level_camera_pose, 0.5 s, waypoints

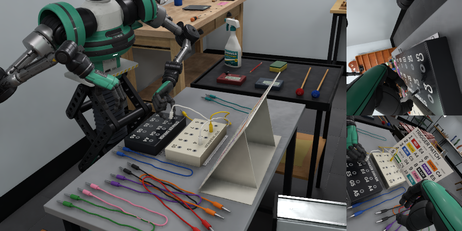R -237 508 1079, 0 100 1, 100 0 6, 18, tips 15 30 124, 21 63 125, 4 63 125, -12 64 122, -27 66 109. L -67 670 1303, 34 58 -74, 93 -11 35, 13, tips 15 -26 124, 15 -63 126, 7 -44 74, -10 -40 66, -21 -39 59. Base. Camera 1550, -3 46 89, 100 7 0
R441627520500600501600500506018t500500500i500500500m500500500r500500500l500500500 L483668576534558426593489535013t500500500i500500500m500500500r500500500l500500500 B500500500

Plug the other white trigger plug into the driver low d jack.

R441627520499600500600501506018m500501501 L484666576528560425594500535009t500496501 B500499500
